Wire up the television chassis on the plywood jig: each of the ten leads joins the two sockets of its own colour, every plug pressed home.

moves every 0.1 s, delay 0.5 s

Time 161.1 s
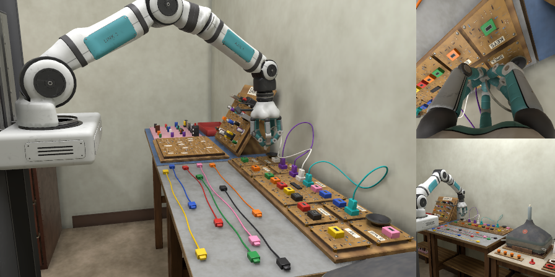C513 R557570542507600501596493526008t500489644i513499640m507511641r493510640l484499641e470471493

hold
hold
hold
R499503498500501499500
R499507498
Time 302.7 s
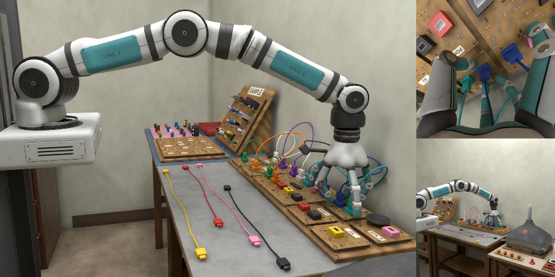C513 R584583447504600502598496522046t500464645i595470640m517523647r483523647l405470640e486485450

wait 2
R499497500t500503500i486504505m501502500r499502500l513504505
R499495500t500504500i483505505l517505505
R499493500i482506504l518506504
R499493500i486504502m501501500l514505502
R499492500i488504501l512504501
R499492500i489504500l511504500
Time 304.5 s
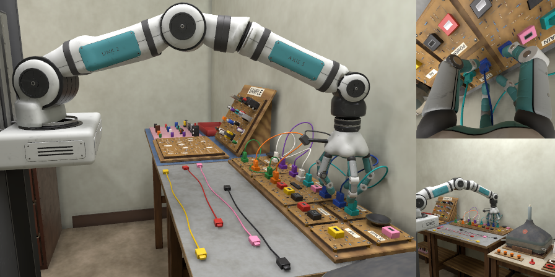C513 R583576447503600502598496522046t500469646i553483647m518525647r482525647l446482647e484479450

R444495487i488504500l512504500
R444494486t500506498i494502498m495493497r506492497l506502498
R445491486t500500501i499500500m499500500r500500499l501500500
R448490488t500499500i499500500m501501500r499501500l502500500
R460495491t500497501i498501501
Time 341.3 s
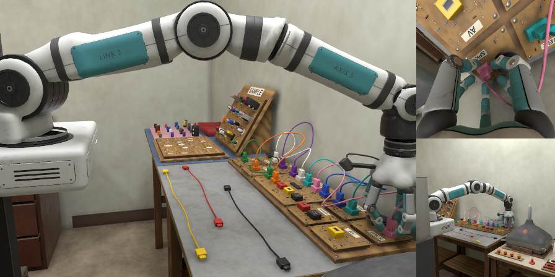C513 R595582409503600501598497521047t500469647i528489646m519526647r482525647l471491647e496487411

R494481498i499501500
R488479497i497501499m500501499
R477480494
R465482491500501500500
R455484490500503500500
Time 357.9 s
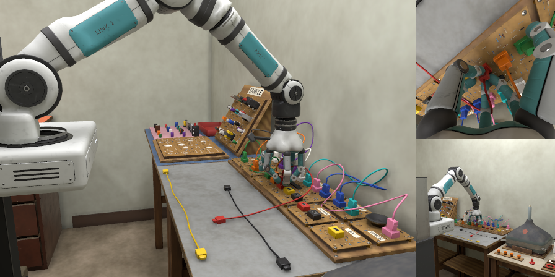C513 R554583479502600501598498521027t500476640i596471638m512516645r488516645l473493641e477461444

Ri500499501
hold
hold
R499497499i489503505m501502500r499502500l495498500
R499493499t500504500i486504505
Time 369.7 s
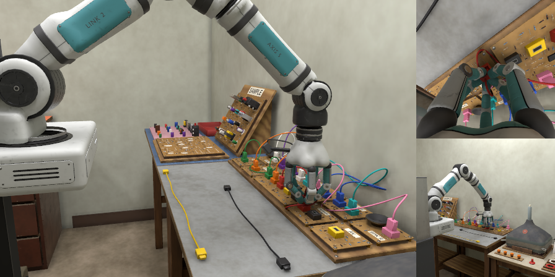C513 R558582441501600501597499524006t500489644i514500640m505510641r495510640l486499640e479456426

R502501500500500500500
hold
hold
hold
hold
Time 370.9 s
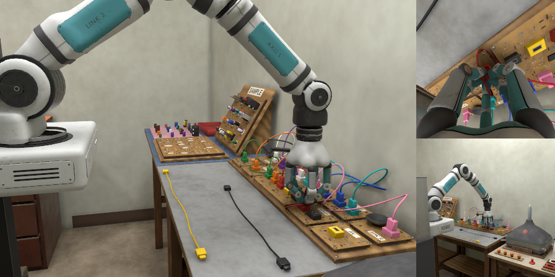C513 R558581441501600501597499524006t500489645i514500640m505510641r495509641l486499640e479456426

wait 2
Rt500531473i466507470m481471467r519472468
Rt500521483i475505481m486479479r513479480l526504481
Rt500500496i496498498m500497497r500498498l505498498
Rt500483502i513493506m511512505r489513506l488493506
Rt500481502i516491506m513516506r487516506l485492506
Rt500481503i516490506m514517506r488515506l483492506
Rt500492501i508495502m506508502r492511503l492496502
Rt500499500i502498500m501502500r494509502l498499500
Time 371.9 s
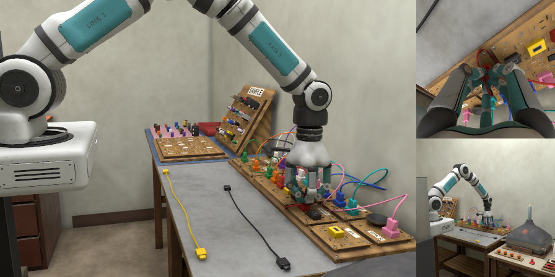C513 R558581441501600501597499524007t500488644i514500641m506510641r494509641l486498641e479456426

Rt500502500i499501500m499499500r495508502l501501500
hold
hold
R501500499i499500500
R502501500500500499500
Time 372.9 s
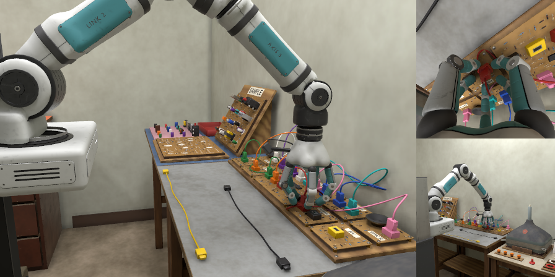C513 R559582441501600500597499524046t500470646i529491647m518525647r481526647l471491647e479456426

R498485499r500502500
R493482497
R485481496r501500500
R468481493501502500500r501498499
R455484494501507500500r501497499
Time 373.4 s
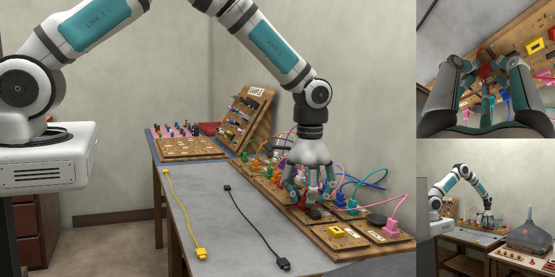C513 R559578441501600500597498524046t500470646i529491647m518525647r481526647l471491647e478455426

R455492506500519501500
R463500521500531501500
R473504528500536501500
R478504530500537501500
R481504531500537501500
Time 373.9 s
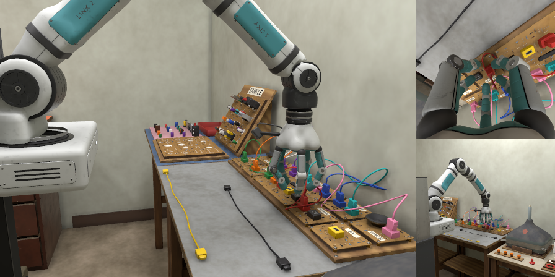C513 R546570439502600501598498519045t500470646i529491647m518525647r482526647l471491647e466443424

R482503530501537501500
R482503529501537501500
R482503530501537501500
R482504531501537501500
R481504532501537500500
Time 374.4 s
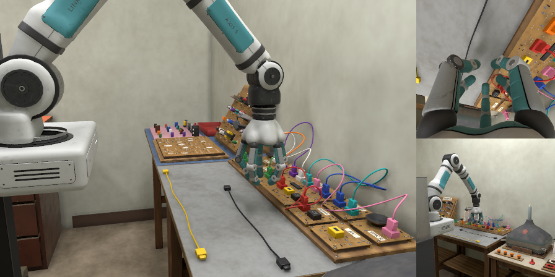C513 R531571455501600500590499456045t500470646i529491647m518525647r482525647l471491647e459439430

R479505534501536500500
R479507535501532500500
R484510527501519500500
R490510517
R495506507501501500500
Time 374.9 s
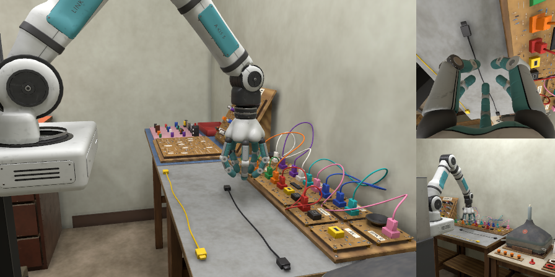C513 R522574472500600500540500408045t500470646i529491647m518525647r482525647l471491647e457440438

hold
R499499499
hold
hold
hold
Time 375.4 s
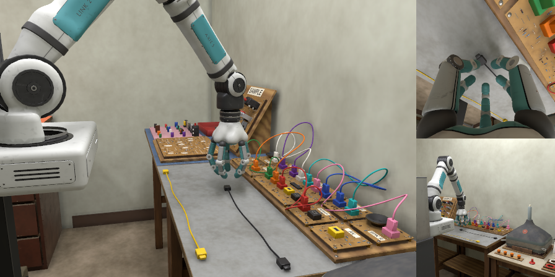C513 R515579485500600501510501401045t500470646i529491647m518525647r482525647l471491647e456442445

R499507499500499500500
R499515499500497501500
R499518499
R499517499500498500500
R499514499
R499511500
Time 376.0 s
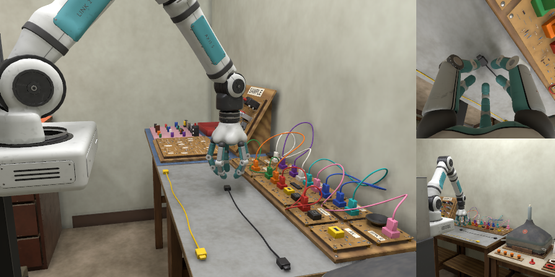C513 R514580485500600501511501401045t500470646i529491647m518525647r482525647l471491647e457443445

R500507500
R499504499
hold
R500500499
hold
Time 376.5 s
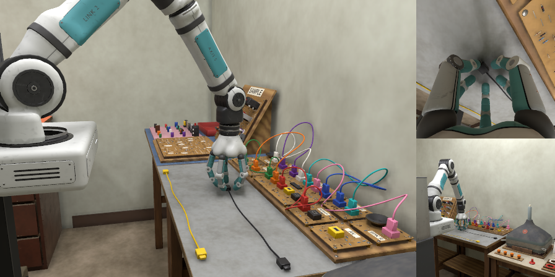C513 R514589486499600501514501401045t500470646i529491647m518525647r482525647l471491647e461447448

hold
Ri490503500l510503500
Ri489504500l511503500
Ri481506490l519506490
Ri481506490l519506490
Ri482506488l518506488
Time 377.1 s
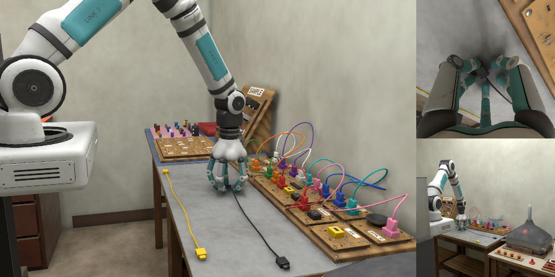C513 R514590486499600501514501401045t500470646i528491647m518525647r482525647l471491647e462448449

R499499499i482504488l518504488
hold
Ri482501488l518501488
hold
hold
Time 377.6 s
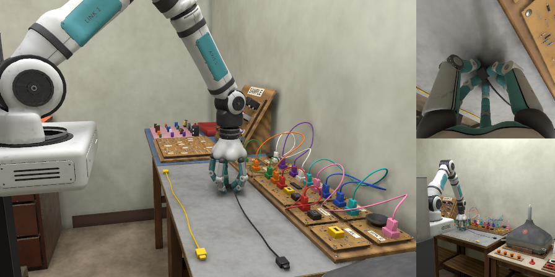C513 R514590486499600501514501401045t500470646i515498642m518525647r482525647l485498642e462448449

R501489490
R502480483
R501485487
R499495495
hold
hold
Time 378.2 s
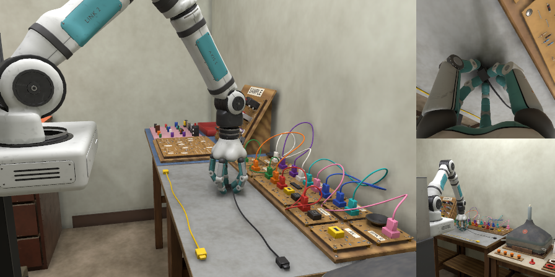C513 R515587483500600501514501401045t500470646i515498642m518525647r482525647l485499642e461447447

Rt500513502m494492501r506492501
Rt500522495m490486494r511485493
Rt500528487m488484490r512484490
Rt500532479m488484489r512484489
Rt500529481i482498489m489485488r511485488l518498489
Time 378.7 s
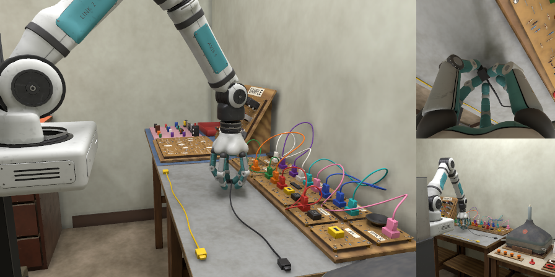C513 R515585481499600501514501401045t500470646i515498642m518525647r482525647l485499642e459444445

Rt500518488m491484487r509484487
Rt500514491i480498488m492483487r507483487l520498488
hold
hold
hold
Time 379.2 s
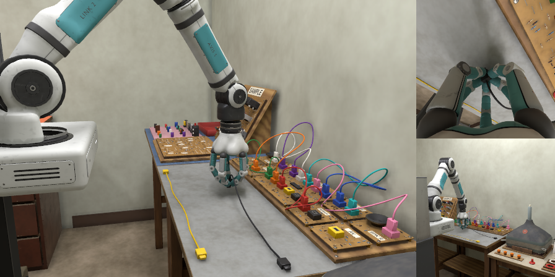C513 R515585481499600501514501401009t500491642i515500641m507513641r493513641l485501641e459444445

hold
hold
hold
R500490499
R501481498500498500500
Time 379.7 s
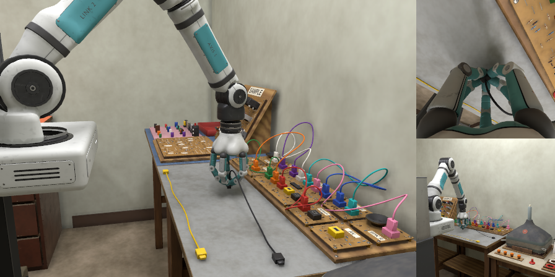C513 R515585481499600501514501401008t500489643i514499641m507511640r493511640l486499641e459444445

R506472495500486500500
R513467491500472499500
R522473487499464499500
R528483483499462499500
R531491482499461500500
R530495482500460499500
R530498482500460499500
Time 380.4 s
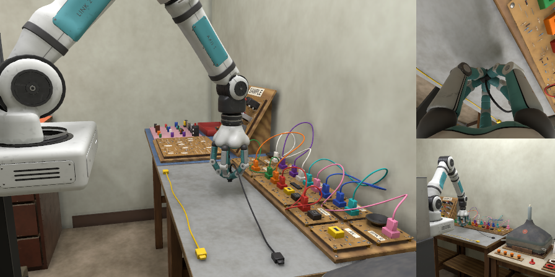C513 R517576480500600501529501404008t500489643i514499641m507511640r493511640l486499641e455440441

R531499481500460499500
R532500480500460499500
R533500480500461499500
R536502479500467499500
R537505478501474499500
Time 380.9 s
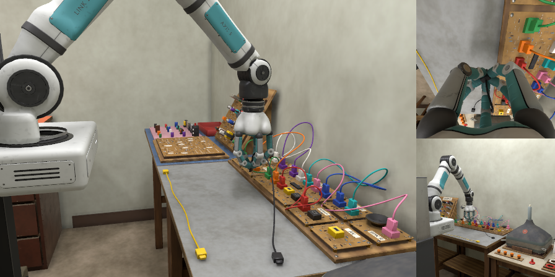C513 R533569471501600501586499448008t500489643i514499641m507511640r493510640l486499641e461443437

R527509483501485499500
R514512491500495499500
R504508496
hold
hold
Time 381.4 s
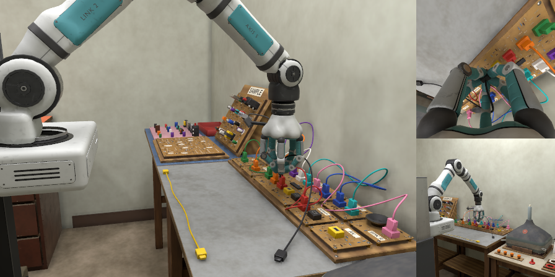C513 R552570460501600502599499514008t500489643i514499641m507511640r493510640l486499641e472451433

hold
hold
R500504500499500500500
R500508500498501500500
R500510500
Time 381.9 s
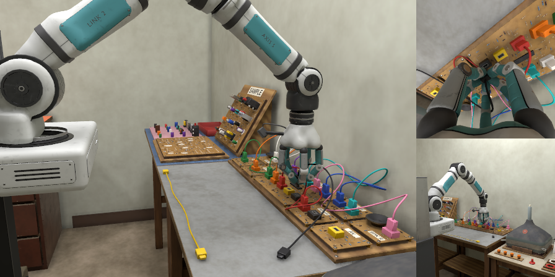C513 R558574456502600502597498523008t500489643i514499641m507511640r493510640l486499641e475454432

R499509500
R499507499
R499504499
R500503499
R500503499
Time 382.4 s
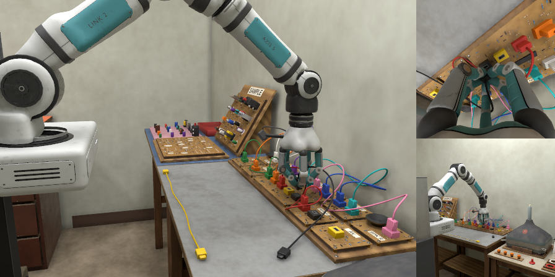C513 R558578457502600500597498522008t500489643i514499641m507511640r493510640l486499641e477456433

R499502499
hold
hold
Rt500506496i491499497m497494498r503495498l509499497
Rt500519486i475505482m487481484r513481484l525504482
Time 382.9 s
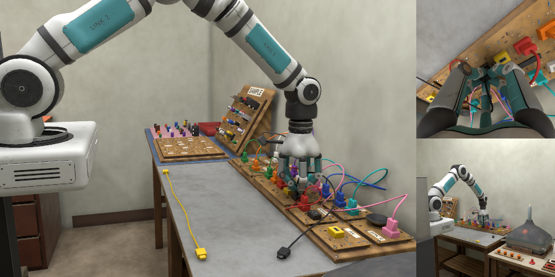C513 R558580457502600500597498522008t500489643i514499641m506510640r493510640l486499641e478457433

Rt500529475i464508466m480471468r520472469l537507466
R499502499i463508465r520472468
R499502499i464508466
R499504499r519472469
R499506499
R498507499l537506467
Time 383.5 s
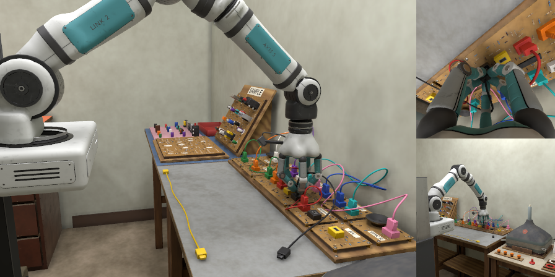C513 R558581457502600500597498522007t500489643i514500641m506510640r494510640l486499641e478457433

R498509499
R498511499
R499512499
R498512499
R498514499
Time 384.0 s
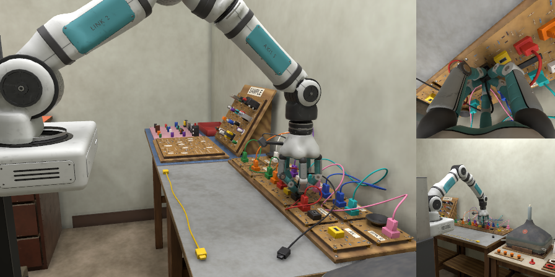C513 R558581457502600500597498522006t500489643i514500641m505510640r494510640l486499641e478458434

R498517499
R499519499
R499521499
R499524499
R502501500500500500500
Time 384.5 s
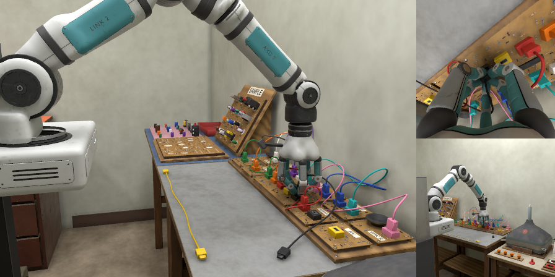C513 R558582457503600501597497522006t500489643i514500641m505510640r494510640l486499641e479458434

hold
hold
hold
hold
hold
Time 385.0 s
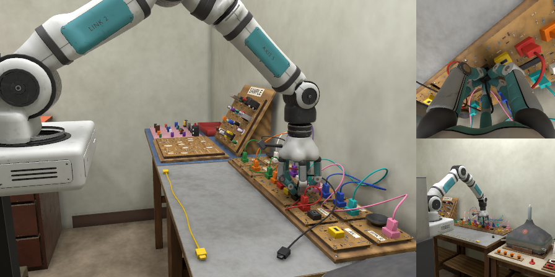C513 R558582457503600501597497523006t500489643i514500641m505510641r494510640l486499641e479458434

R500499499500500500500
hold
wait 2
R499499499
hold
hold
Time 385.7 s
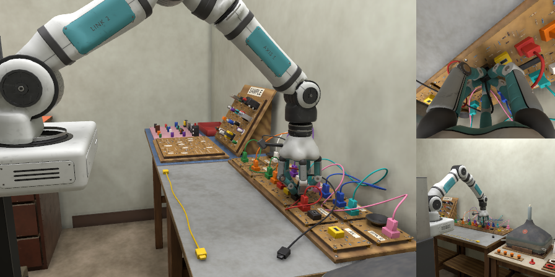C513 R558582457502600500597498523006t500489643i514500641m505510641r495510640l486499641e478458434

hold
Rt500528477i465508468m482472469l536507468
Rt500519485i473505479m487480480r513480481l527504479
Rt500498498i495498497m500498498r500498498l506498497
Rt500483504i512493505m511512506r489512506l488493505
Rt500481504i515492505m513515506r488516506l485492505
Rt500482504i516490505m513517506r488516506l484491505
Rt500493501i508495502m506508502r494508502l491496502
Rt500499500i502498501m501502501r498502501l497499501
Rt500502500m499499500
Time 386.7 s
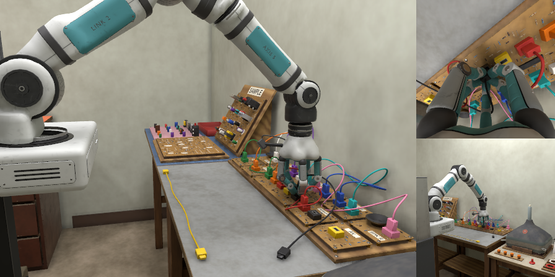C513 R558582457503600500597497523009t500487643i515499642m506510641r494510641l485498642e478458434

hold
Ri500501500
R501501499l497499501
R502501499
hold
R500499499
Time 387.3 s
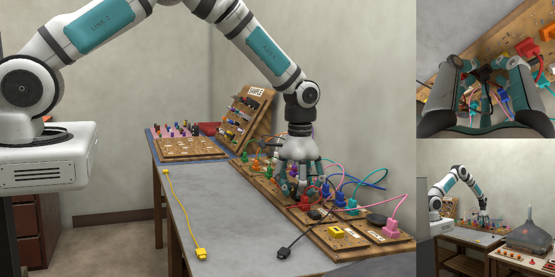C513 R558582457503600500597497523044t500470647i528490647m518524647r482524647l473491646e478458434

R500496499i501500501l496501502
R500493499
R500488499l496501501
R498484499l498501500
R494482498l501500499
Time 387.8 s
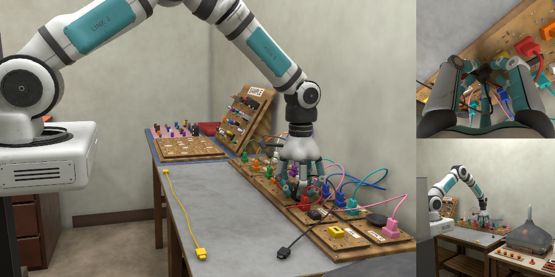C513 R558582457502600500597498522044t500470647i528491646m518524647r482524647l473490646e479458434

R487481496l502500499
R472480491l502500499
R459481485500499500500
R462490469500493500500
R474501453500485501500
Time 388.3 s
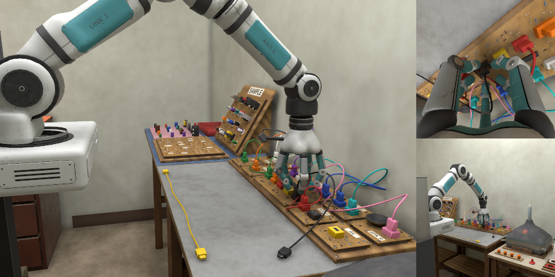C513 R557575456503600500597497523043t500470647i529491647m517524647r482524647l470491647e476454433

R486506445500481502500
R494507442499480502500
R498507441499479502500
R498507442499479502500
R498507443499481501500
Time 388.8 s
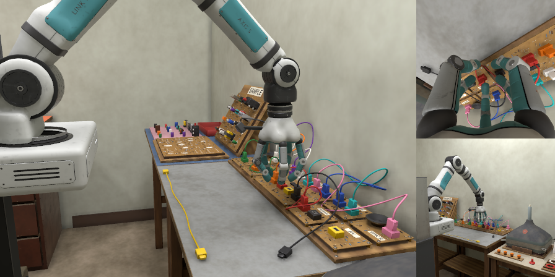C513 R540570441502600501593497537043t500470647i529491647m517524647r482524647l471491647e463441426

R498509446499484500500
R498511461499491500500
R498511478
R499506491
R499501497499500500500
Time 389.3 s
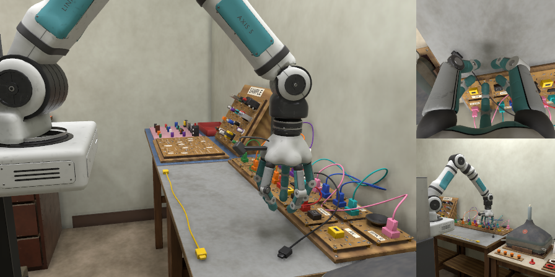C513 R539575409499600501573500569043t500470647i529491647m517524647r482524647l471491647e465441413

hold
hold
hold
R500507500500503500500
R501515501500507500500
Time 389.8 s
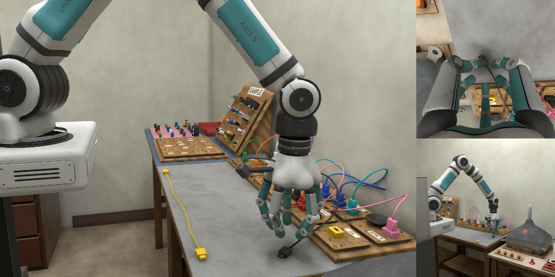C513 R538579400499600500569501572043t500470647i529491647m517524647r482524647l471491647e467444408

R501518501500507500500
R501517500500504499500
R500515499
R499512499
R499507500
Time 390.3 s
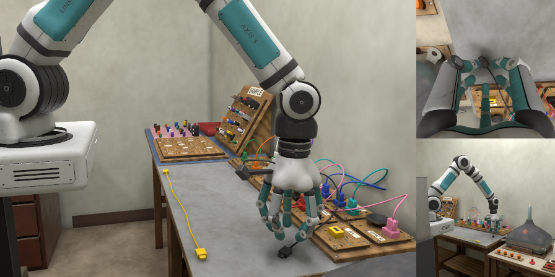C513 R538582400499600499573501569043t500470647i529491647m517524647r482524647l471491647e469445408

R499504500
R499502500
hold
hold
hold
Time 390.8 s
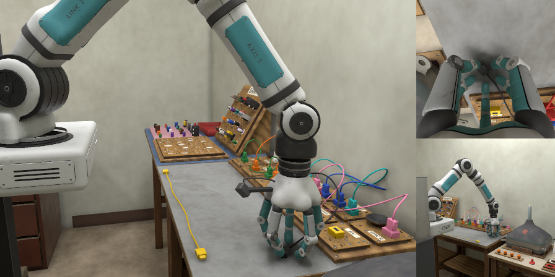C513 R539590400499600499575501566043t500470647i529491647m517524647r482524647l471491647e473449407

Ri491503501l509503501
Ri486504497l513504498
Ri481506490l519506490
Ri481506490l519506490
Ri482506488l518506488
Ri482504488l518504488
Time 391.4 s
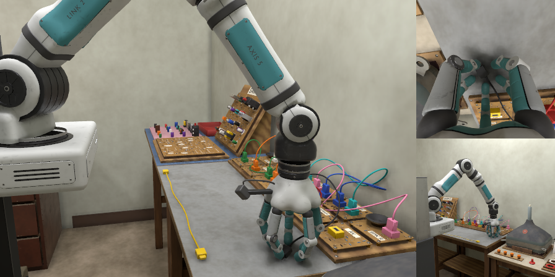C513 R539590400499600499575501566044t500470647i528491647m517524647r482524647l472491647e474450408

Rl518502488
Ri482501488l518500488
hold
hold
hold
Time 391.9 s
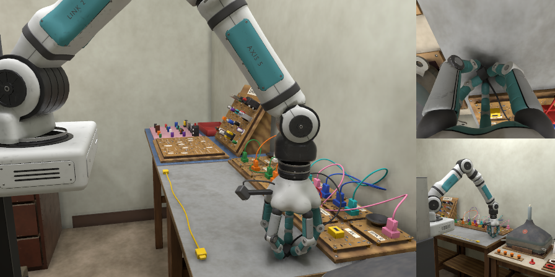C513 R539590400499600499575501566043t500470647i515498642m517524647r482524647l485499642e474450408

R506489505
R511480510
R508485508
R502495503
hold
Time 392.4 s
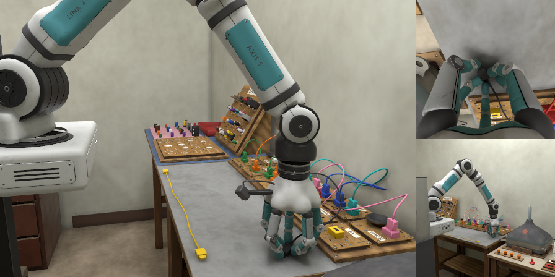C513 R539590401499600499575501566043t500470647i514499642m517524647r482524647l485499642e474450407

hold
hold
Rt500511500m494491500r506492500
Rt500519498m493491499r507491499
Rt500528488m488484490r512484490
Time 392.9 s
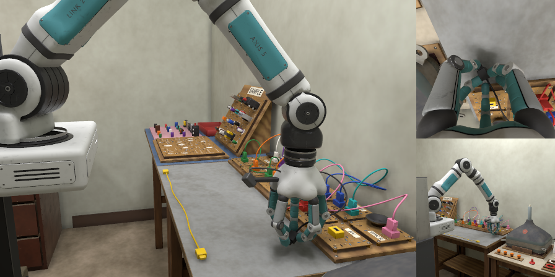C513 R542585403499600499575501566043t500470647i514499642m517524647r482524647l485499642e472448409

Rt500519496m488484489r512484489
Rt500529484i482497490m489484489r511484489l518497490
Rt500529478i482499489m491484487r510485487
Rt500533469m492484487r509485487l517500489
Rt500532470m492483487r509484487
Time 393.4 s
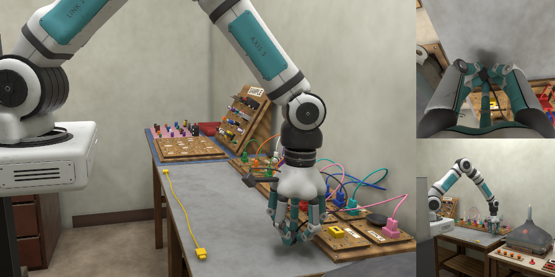C513 R542585403500600499575501566022t500481648i515501641m511515645r489515645l485501641e472448409

Rt500531471
Rt500530472r508483487
hold
hold
hold
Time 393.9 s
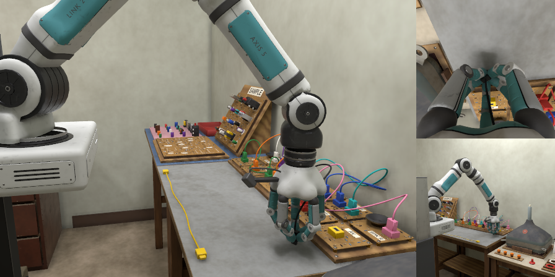C513 R542585403500600499575501566008t500491644i515500641m506512641r494512641l486500641e472448409

hold
hold
hold
hold
R499491500500501500500t500508495i490498496m497492496r503493497l509498497
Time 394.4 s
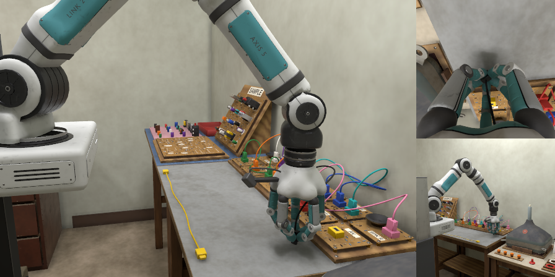C513 R542585403500600499575501566008t500491644i515500641m506512641r494512641l486500641e472448409

R500481501500502500500t500521484i474504482m487478482r513479483l525502483
R506470508500509500500t500530472i463507466m480469466r520470467l536505467
R512464518501518501500t500532472m480470467r520471468l536506467
R521471532501525500500i464507467
R529485542501526500500
R531497545501521500500
